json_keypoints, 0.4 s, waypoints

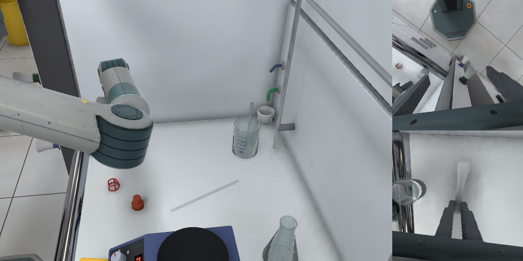R 505 -329 56, 7 6 -100, 62 -78 -1, 15. L 362 -3 398, 0 0 -100, 0 100 0, 128. Camera -66 -1047 813, 62 48 -62, 62 -79 0
{"right": {"points": [497.3, -336.0, 175.3, 494.2, -315.1, 55.9, 516.1, -342.7, 55.7]}, "left": {"points": [362.5, -2.9, 518.0, 362.3, 71.3, 398.2, 362.3, -76.7, 397.9]}}

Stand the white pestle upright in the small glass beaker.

{"right": {"points": [511.9, -309.4, 226.5, 486.4, -305.2, 108.9, 491.4, -324.6, 108.8]}, "left": {"points": [362.7, -2.7, 518.0, 362.5, 71.4, 398.1, 362.4, -76.6, 397.9]}}
